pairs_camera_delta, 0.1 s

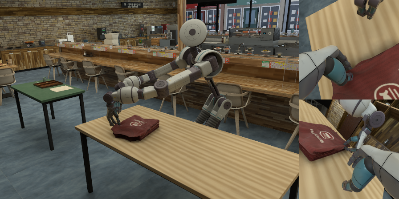R -290 108 2381, 0 100 10, -16 10 -98, 60, tips 22 17 153, 30 98 154, 6 98 154. L -272 213 2158, 57 81 -9, 63 -51 -58, 3, tips 22 -47 151, 29 -70 153, 6 -72 153. Base. Camera 909, -4 -95 -30

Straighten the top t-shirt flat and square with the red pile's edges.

R: position x=+0 y=+0 z=+0 grip=+1 thumb thumb_x=+0 thumb_y=+0 thumb_z=+0 index index_x=+0 index_y=+0 index_z=+0 middle middle_x=+0 middle_y=+0 middle_z=+0 | L: position x=+4 y=+2 z=-2 rotation rx=+0.1 ry=+0.0 rz=+0.1 grip=-3 thumb thumb_x=+2 thumb_y=-16 thumb_z=-6 index index_x=+0 index_y=+11 index_z=-4 middle middle_x=+0 middle_y=+5 middle_z=-2 | base forward=+0 left=+0 turn_left=+0.0
